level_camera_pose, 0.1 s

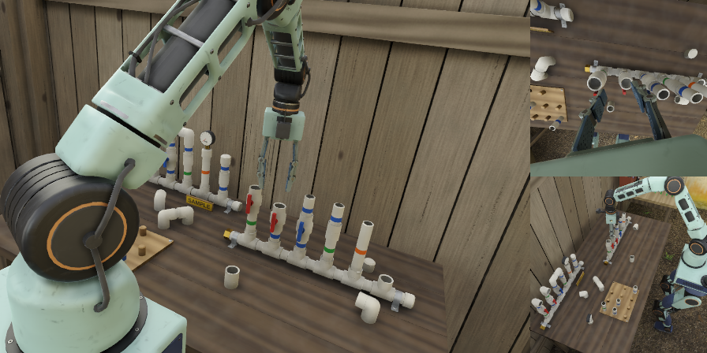R 69 336 811, 1 100 0, 100 -1 -5, 56. Base. Camera 564, 5 37 93, 99 -12 0
R517584453501600500600499495056 B500500500

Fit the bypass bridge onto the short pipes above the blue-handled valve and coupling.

R506580457501600500598499481056
